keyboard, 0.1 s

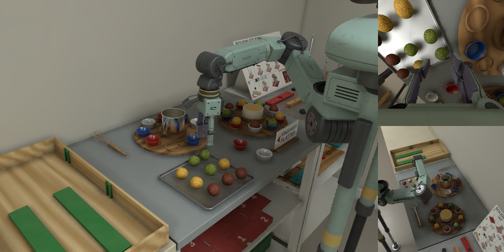R 71 530 977, 0 100 0, -29 -1 96, 50. Base. Camera 1445, 1 45 89, 100 -2 0

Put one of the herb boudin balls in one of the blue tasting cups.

> a1 f6
